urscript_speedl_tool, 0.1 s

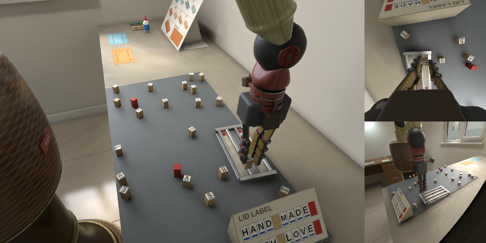R 161 428 367, 0 100 0, -98 0 -22, 17. Camera 522, -1 65 76, 100 2 0

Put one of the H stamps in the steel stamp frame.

speedl(in_tool([0.000, -0.005, 0.061, 0.00, 0.00, 0.00]), a=5)
rq_move(228)
